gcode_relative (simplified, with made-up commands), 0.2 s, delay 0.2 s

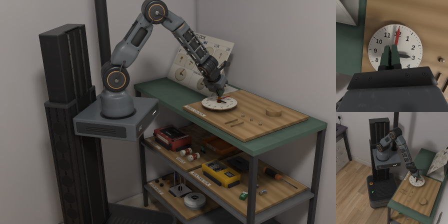R 448 307 92, 20 52 -83, 94 -34 1, 4. Base. Camera 793 -1488 765, -30 87 -39, 95 31 -4

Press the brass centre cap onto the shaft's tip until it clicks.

G91 G1 X-11.3 Y-10.7 Z24.0 A-0.7 B0.8 C-5.3 S43.9
